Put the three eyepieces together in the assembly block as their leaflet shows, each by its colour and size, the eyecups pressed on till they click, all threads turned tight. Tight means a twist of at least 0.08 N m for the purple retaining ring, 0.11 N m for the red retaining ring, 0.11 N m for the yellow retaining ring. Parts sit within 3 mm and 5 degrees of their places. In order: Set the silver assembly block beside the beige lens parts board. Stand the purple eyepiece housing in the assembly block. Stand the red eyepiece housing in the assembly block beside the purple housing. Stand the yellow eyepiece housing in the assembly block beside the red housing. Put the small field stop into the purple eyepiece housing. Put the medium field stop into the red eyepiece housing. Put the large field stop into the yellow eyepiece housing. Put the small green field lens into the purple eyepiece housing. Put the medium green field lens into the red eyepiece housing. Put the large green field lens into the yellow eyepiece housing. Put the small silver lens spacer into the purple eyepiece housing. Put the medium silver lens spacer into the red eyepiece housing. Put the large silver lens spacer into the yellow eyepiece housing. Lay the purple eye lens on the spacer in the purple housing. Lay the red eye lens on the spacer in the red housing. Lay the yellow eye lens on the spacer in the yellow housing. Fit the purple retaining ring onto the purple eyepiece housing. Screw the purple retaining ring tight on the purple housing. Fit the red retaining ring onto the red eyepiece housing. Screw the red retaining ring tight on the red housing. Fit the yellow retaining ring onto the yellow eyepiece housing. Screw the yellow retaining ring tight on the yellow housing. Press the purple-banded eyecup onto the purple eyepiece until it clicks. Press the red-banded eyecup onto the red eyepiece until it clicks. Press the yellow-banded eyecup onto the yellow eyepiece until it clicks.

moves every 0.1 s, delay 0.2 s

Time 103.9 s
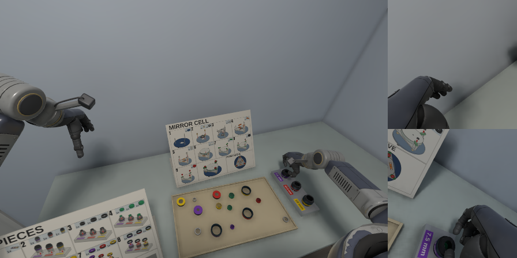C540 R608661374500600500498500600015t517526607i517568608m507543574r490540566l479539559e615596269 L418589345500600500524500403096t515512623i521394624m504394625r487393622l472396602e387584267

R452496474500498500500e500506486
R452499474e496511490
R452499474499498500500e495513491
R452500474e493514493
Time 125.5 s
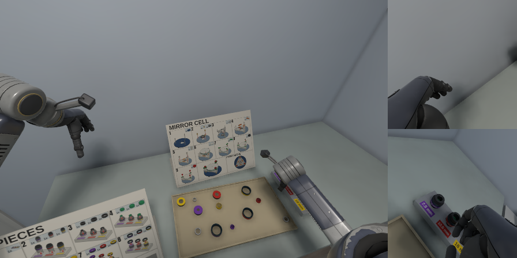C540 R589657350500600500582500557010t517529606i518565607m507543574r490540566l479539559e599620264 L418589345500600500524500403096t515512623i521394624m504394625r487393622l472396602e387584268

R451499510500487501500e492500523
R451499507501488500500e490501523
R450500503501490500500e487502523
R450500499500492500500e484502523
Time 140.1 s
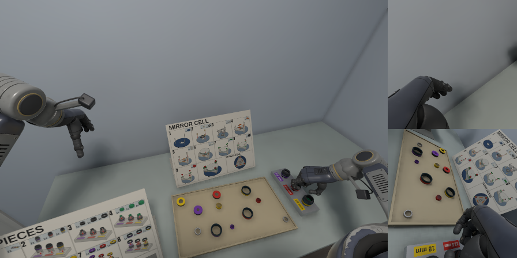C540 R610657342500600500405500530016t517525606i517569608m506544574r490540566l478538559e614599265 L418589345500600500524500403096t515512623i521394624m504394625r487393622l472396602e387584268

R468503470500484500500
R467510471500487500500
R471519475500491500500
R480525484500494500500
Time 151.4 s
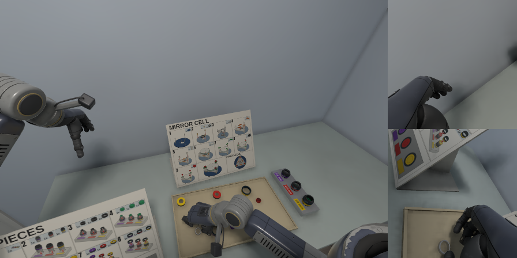C540 R505672314500600500409500540019t517523607i517571608m506544574r491540566l479539559e591626260 L418589345500600500524500403096t515512623i521394624m504394625r487393622l472396602e387584268

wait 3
R501500499
hold
R501500499
hold
hold
R501507499
R501513499
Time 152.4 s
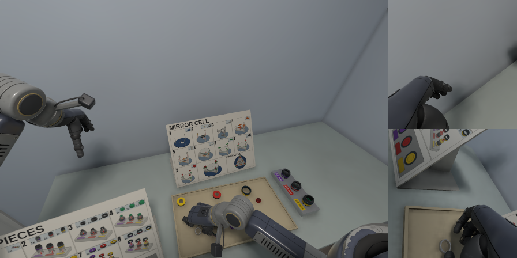C540 R505672314500600500409500540019t517523607i517571608m506544574r491540566l479539559e592626260 L418589345500600500524500403096t515512623i521394624m504394625r487393622l472396602e387584268

R501513499
R501509499
R500505499
hold
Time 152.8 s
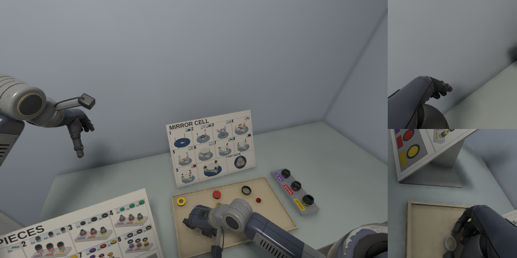C540 R505678314500600500409500540019t517523607i517571608m506544574r491540566l479539559e592626259 L418589345500600500524500403096t515512623i521394624m504394625r487393622l472396602e387584268

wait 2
Rt500505500i500495500
hold
Ri500495500
Ri501495500
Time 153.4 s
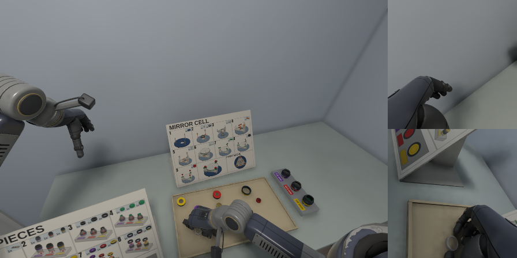C540 R505678314500600500409500540016t517525607i517569608m506544574r491540566l479539559e592626259 L418589345500600500524500403096t515512623i521394624m504394625r487393622l472396602e387584268

Ri501495500
Rt501501500i501495500
Ri500499500
Rt500501499i500498499r500500499
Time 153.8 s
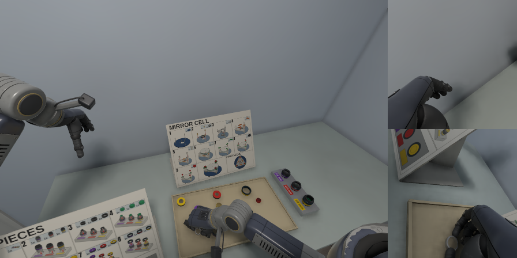C540 R505678314500600500409500540010t517528607i518563608m506544574r491540566l479539559e592626259 L418589345500600500524500403096t515512623i521394624m504394625r487393622l472396602e387584268

Rt500503498i500496498m500500497r500500497l500500497
hold
Rt500505498i501494498m500500497r500500497
Rt500504498m500500497r500500497l501500498
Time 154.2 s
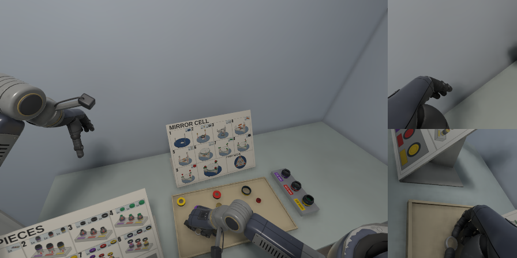C540 R505678314500600500409500540010t517528607i518563608m507544573r491540565l479539558e592626259 L418589345500600500524500403096t515512623i521394624m504394625r487393622l472396602e387584268

Rm500500497l501501498
Rm500500497r499500497l500501498
Rm500500497r499500497l500500498
R501497499e498501498
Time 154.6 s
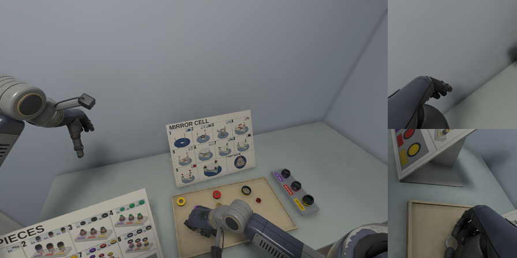C540 R505678314500600500409500540009t518529607i518563608m507544569r491540561l479540555e592626259 L418589345500600500524500403096t515512623i521394624m504394625r487393622l472396602e387584268

R501491499m500500497r500501498l500501498e498501498
R501483500e499501501
R502475501
R507470505500501500500m500501498r500501499l500501499
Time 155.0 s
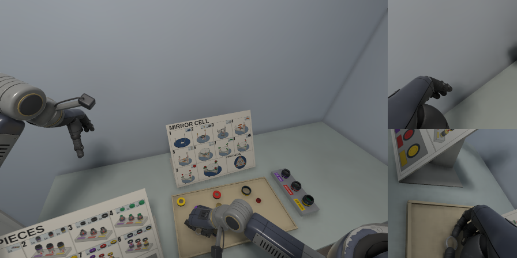C540 R505676314500600500409500541009t518529607i518563609m507544566r490540559l479541553e592626259 L418589345500600500524500403096t515512623i521394624m504394625r487393622l472396602e387584268

R513467511500502500500
R521468518500504500500
R528471523500505500500i501494497r500501499
R532475528500506500500
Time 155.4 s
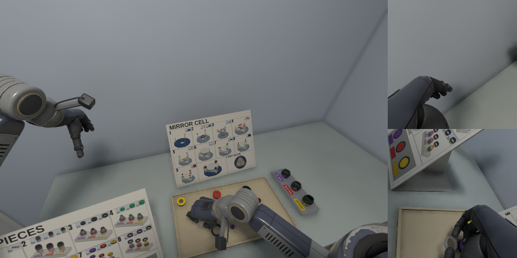C540 R509662318500600500410500543010t518529607i518563609m507545563r490541558l478542552e594625261 L418589345500600500524500403096t515512623i521394624m504394625r487393622l472396602e388584268

R534479530500506500500
R536482531500506500500
R536483532500506500500
R536483532500507500500
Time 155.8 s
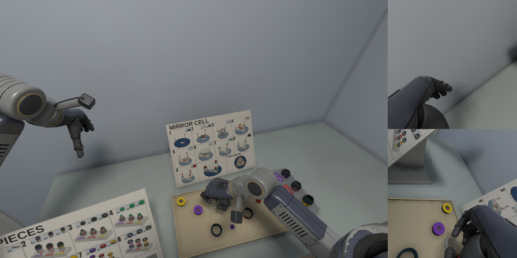C540 R523652331500600500414500550010t518529607i518563609m507545563r490542557l478542552e598620265 L418589345500600500524500403096t515512623i521394624m504394625r487393622l472396602e387584268

R536484531500507500500
R538485530500507500500
R541488527500506500500
R544492521501505500500e510488502
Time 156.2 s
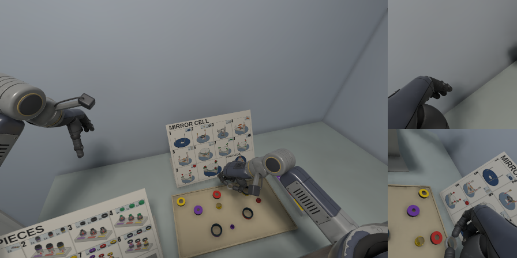C540 R539644345500600500419500559010t518529607i518563609m507545563r490542557l478542552e602614270 L418589345500600500524500403096t515512623i521394624m504394625r487393622l472396602e387584268

R548496515501505500500e510489496
R550501508501504499500e508493491
R550506501500503499500e506497487
R549510494500502500500e504500484
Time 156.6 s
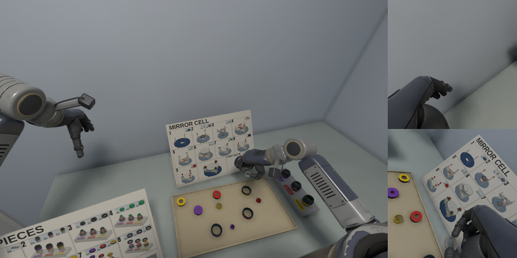C540 R560642354500600500424500565010t518529607i518563609m507545563r490542557l478542552e607610268 L418589345500600500524500403096t515512623i521394624m504394625r487393622l472396602e387584267

R547513489500502500500e502502482
R546515487e501502483
R546516486e502500486
R546516486e502499488
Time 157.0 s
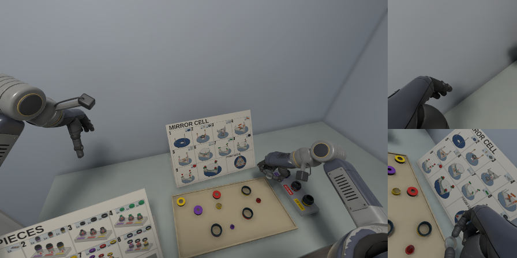C540 R581647352500600500426500568010t518529607i518563609m507545563r490542557l478542552e608611260 L418589345500600500524500403096t515512623i521394624m504394625r487393622l472396602e387584268

R547516486500501500500t498504498e502498491
R545515486
R541515487
R535514489500501499500
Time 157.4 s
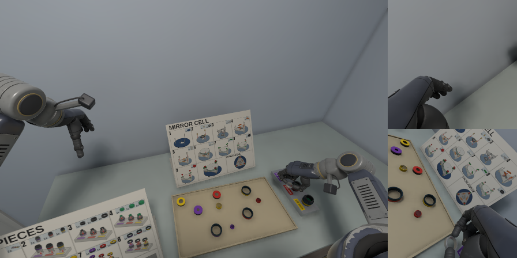C540 R602654346499600500427499568010t517529607i518563609m507545563r490542557l478542552e608610256 L418589345500600500524500403096t515512623i521394624m504394625r487393622l472396602e387584268

R528512491
R521511493
R513511495
R506508497
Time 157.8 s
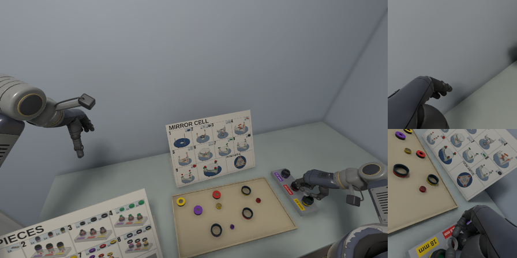C540 R616661342500600500428500569010t516529607i518563609m507545563r490542557l478542552e609610256 L418589345500600500524500403096t515512623i521394624m504394625r487393622l472396602e387584268

hold
R499500499
hold
hold
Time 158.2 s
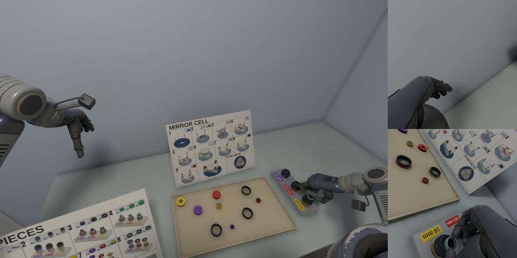C540 R619664341500600500428500569010t516529607i518563609m507545563r490542557l478542552e609610257 L418589345500600500524500403096t515512623i521394624m504394625r487393622l472396602e387584268

hold
hold
R498499499
hold
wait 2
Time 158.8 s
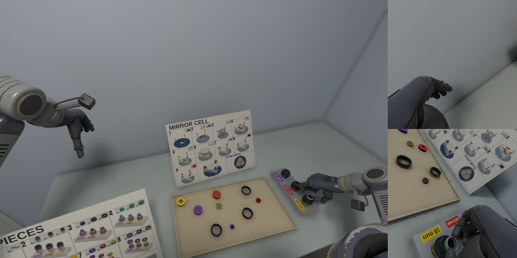C540 R619664341500600500428500569010t516529607i518563609m507545563r490542557l478542552e608610257 L418589345500600500524500403096t515512623i521394624m504394625r487393622l472396602e387584268

R500500499
R500501499
R499502499
R499503498
R499503498
R500502499
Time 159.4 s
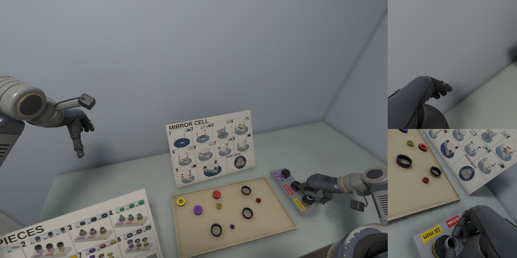C540 R619665341500600500428500569010t516529607i518563609m507545563r490542557l478542552e608611257 L418589345500600500524500403096t515512623i521394624m504394625r487393622l472396602e387584268

Rt501504497
hold
hold
Rt500502499i501497499
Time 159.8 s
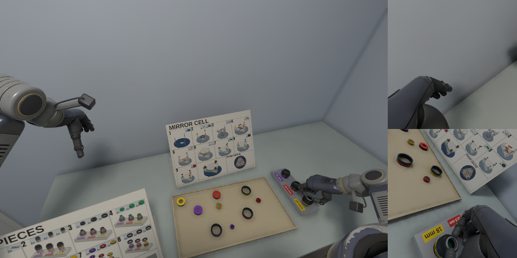C540 R619666341500600500428500569010t517529607i518563608m507545563r490542557l478542552e608611257 L418589345500600500524500403096t515512623i521394624m504394625r487393622l472396602e387584268

Rt499500500i500499500
Rt499498500i500502500
Rt499497500i499503500
Rt499495500i499505500
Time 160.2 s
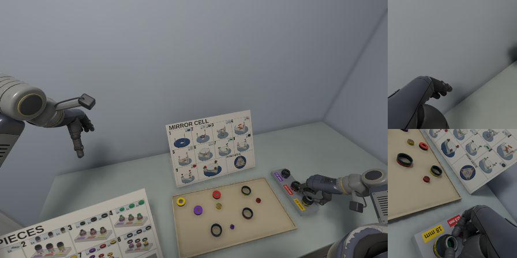C540 R619665341500600500428500569010t517529607i518563609m507545563r490542557l478542552e608611257 L418589345500600500524500403096t515512623i521394624m504394625r487393622l472396602e387584268

Ri499506500m500499503r500499502l500499501
Rt500498499m500499506r500500504l500500503
Rt501500499i500502499m500498507r500499503l501498505
Rm500500506r500497504l500499503
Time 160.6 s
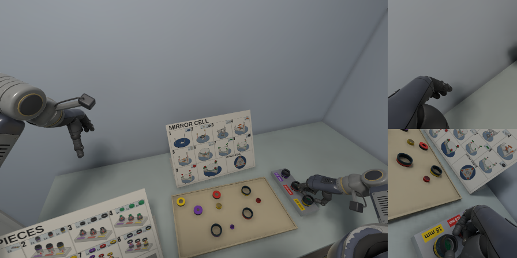C540 R619666341500600500428500569017t516524607i517568609m507544565r490542558l478541552e608611257 L418589345500600500524500403096t515512623i521394624m504394625r487393622l472396602e387584268

Rm500500505r500498504l501498504
hold
Rm500500502r500500502l501499503
Rr500500502
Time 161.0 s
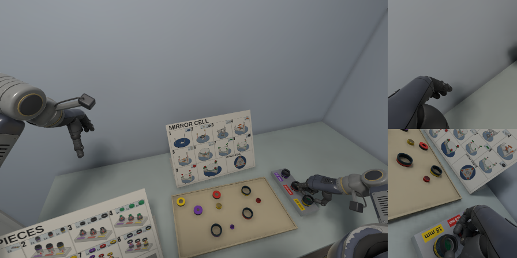C540 R619666341500600500428500569017t517524606i517569608m507543572r490539563l479540557e608611257 L418589345500600500524500403096t515512623i521394624m504394625r487393622l472396602e387584268

R498493498500499500500t500503499i500497499r500501502l500500501e504496499
R495483498500498500500t501511497i502489496m500500498r500501499l500500499e505493497
R487479495500494500500t501504499i501496499m499500500r500501501l500500501e504495496
R475482492500488500500t502512496i502489496m500500498r500501498l500500498e501498496
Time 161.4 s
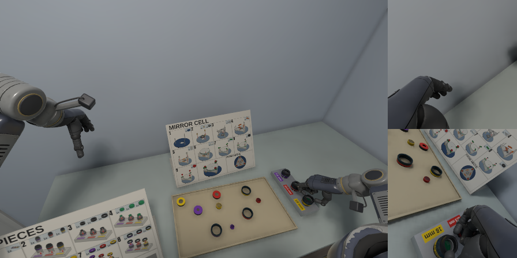C540 R618663341500600500427500568015t517526606i517568607m507543574r490540565l479539559e609609256 L418589345500600500524500403096t515512623i521394624m504394625r487393622l472396602e387584268

R466487490500484500500t500496502i499505503m500500502r500500501l500500501e499501497
R463493489500482500500e498503499
R463498488500482501500e497504500
R463499488500482501500e497504501
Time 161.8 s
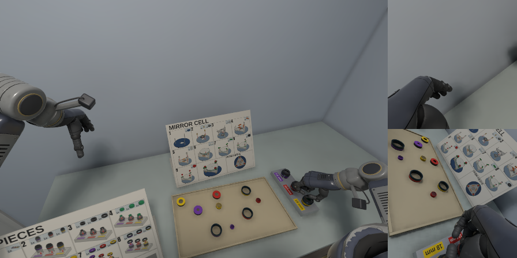C540 R607657338500600500415500553005t518533605i518562606m506543573r490540565l479539559e609610254 L418589345500600500524500403096t515512623i521394624m504394625r487393622l472396602e387584268

R464499489500482500500e497504503
R464500489500482500500e497504505
R463500489500482501500e498503506
R463499489500482501500
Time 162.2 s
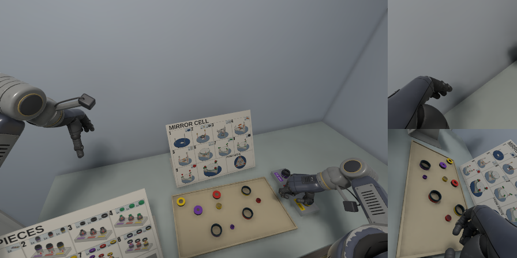C540 R591657333500600500404500528012t517527606i517567608m506543574r490540566l479539560e608611255 L418589345500600500524500403096t515512623i521394624m504394625r487393622l472396602e387584268

R464499489500482500500
R464499488500482500500
R464499489500482500500
R463500489499482500500e498500514
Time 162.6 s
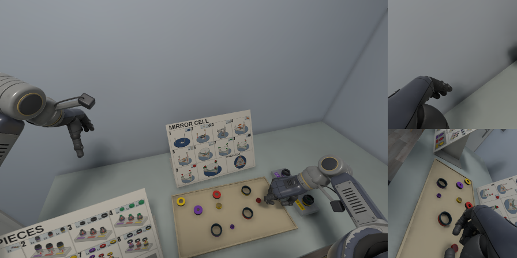C540 R575657329500600500400500500013t517527606i517567608m506543574r490540566l479539560e606613257 L418589345500600500524500403096t515512623i521394624m504394625r487393622l472396602e387584268

R463500489500483501500e498499516
R464499488500483501500
R464500488500482500500
R464501489500482500500
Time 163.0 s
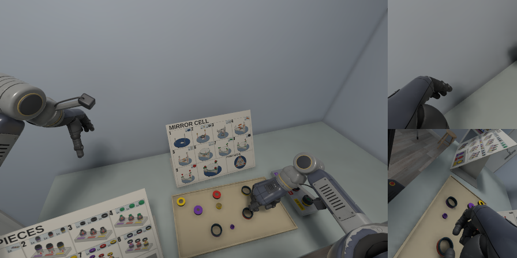C540 R559657324500600500404500473013t517527606i517567608m506543574r490540566l479539560e605613264 L418589345500600500524500403096t515512623i521394624m504394625r487393622l472396602e387584268

R465507490500483500500
R468517490500484500500
R476524492500488501500e490505514
R486526495500494501500
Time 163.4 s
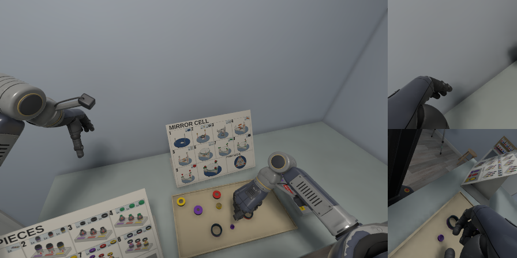C540 R543659320501600500414500448013t517527606i517567608m506543574r490540566l479539560e601615272 L418589345500600500524500403096t515512623i521394624m504394625r487393622l472396602e387584268

R495524497500497500500
R499519498
R500512499
hold
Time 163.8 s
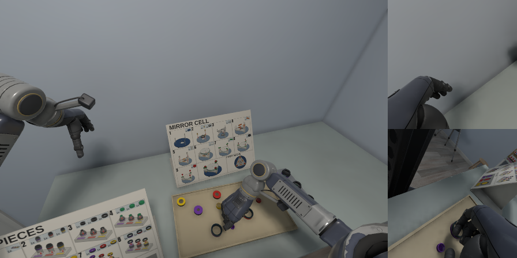C540 R538670318500600499420500440013t517527606i517567608m506543574r490540566l479539560e598617274 L418589345500600500524500403096t515512623i521394624m504394625r487393622l472396602e387584268

hold
hold
hold
hold
R501500499
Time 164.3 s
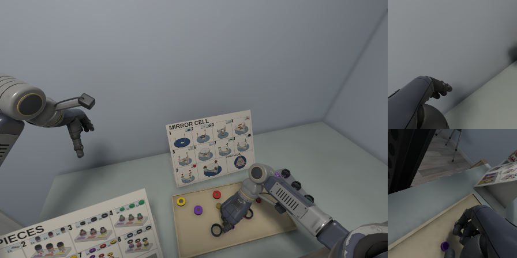C540 R538672318500600500420500440013t517527606i517567608m506543574r490540566l479539560e598618273 L418589345500600500524500403096t515512623i521394624m504394625r487393622l472396602e387584268

hold
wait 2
R500506499
R500512499
R500513499
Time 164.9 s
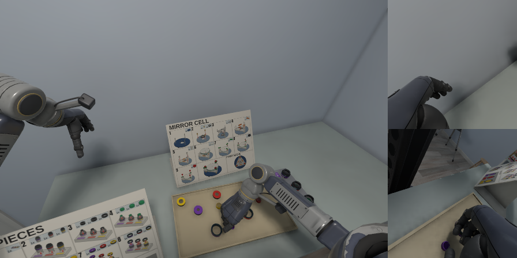C540 R538673318500600500420500440013t517527606i517567608m506543574r490540566l479539560e598618273 L418589345500600500524500403096t515512623i521394624m504394625r487393622l472396602e387584268

R500510499
hold
hold
hold
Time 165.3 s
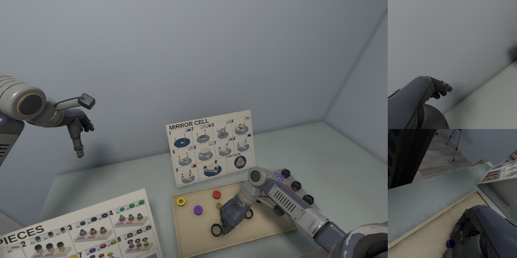C540 R538678318500600499420500440013t517527606i517567608m506543574r490540566l479539560e596619273 L418589345500600500524500403096t515512623i521394624m504394625r487393622l472396602e387584268

Rt500505500i500495500
hold
Ri501494500
Ri501494500
R501500499t500501500i501494500
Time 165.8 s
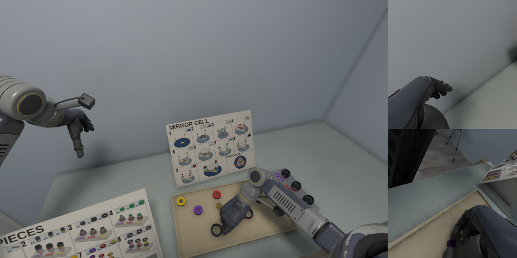C540 R538678318500600500420500440007t517531606i518563608m506543574r490540566l479539560e597619273 L418589345500600500524500403096t515512623i521394624m504394625r487393622l472396602e387584268

Rt500501500i500494500
Rt500499499i500499499
Rt500502498i500498498m500500498r500500499l500500499
Rt501504497i501497497m500500497r500500497l501500497
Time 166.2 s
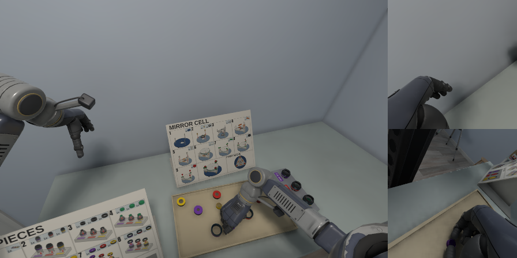C540 R538678318500600500420500440004t517531607i518558609m506543574r490540566l479539560e597619273 L418589345500600500524500403096t515512623i521394624m504394625r487393622l472396602e387584268

Rm500500497
Rt500504498i501495498m500500497r500500497
Rt500502499m500500497r500500497l501500497
Rt499501499i500496498m500500497
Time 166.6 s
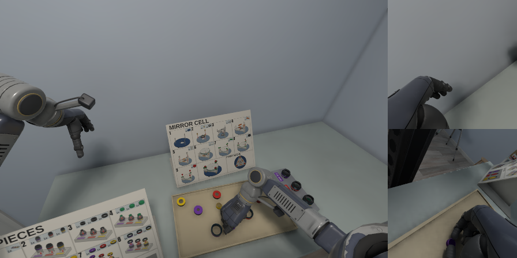C540 R538678318500600500420500440003t518533606i518559608m506543571r491540563l479539557e597619273 L418589345500600500524500403096t515512623i521394624m504394625r487393622l472396602e387584268

Rm500500497r499501498l500501498
Rm500501498
Ri501496499
R500498499
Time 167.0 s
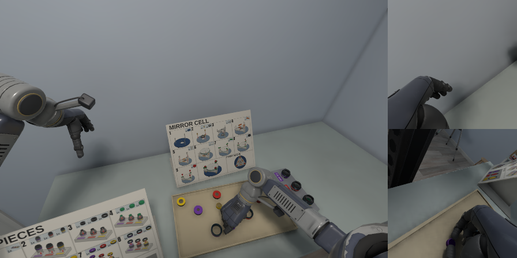C540 R538678318500600500420500440003t518532607i518559608m507543568r490540560l479540554e597619273 L418589345500600500524500403096t515512623i521394624m504394625r487393622l472396602e387584268

R500493499
R500486500
R501477501501501500500
R504471502501503500500e508491503
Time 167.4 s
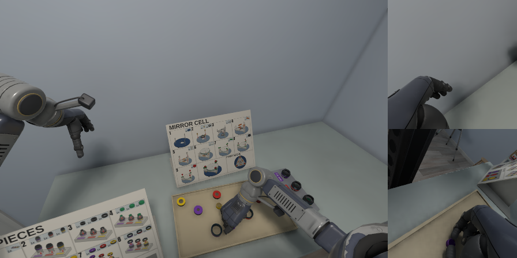C540 R538676318500600500420500441004t518532607i519558609m507544567r490541560l479540554e597619273 L418589345500600500524500403096t515512623i521394624m504394625r487393622l472396602e387584268

R513469508500507500500
R522471516500512500500
R529481522500516500500
R533492524500518500500
